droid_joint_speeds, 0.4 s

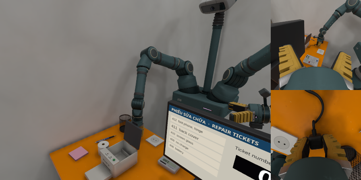R joints 4 62 2 92 137 -25 -3, 601 -141 787, 11 8 -99, 61 -79 1, 33. L joints 38 29 0 105 61 80 35, 506 299 1083, 34 -93 -15, -94 -34 -3, 87. Torso joints 133. Camera 1150 456 1356, -63 -70 -32, -75 66 1

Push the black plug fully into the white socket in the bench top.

[-0.35, -0.13, -0.24, 0.27, 0.11, 0.15, 0.65, 0.95, 0.00, 0.00, 0.00, 0.00, 0.00, 0.00, 0.00, 0.00, 0.000]
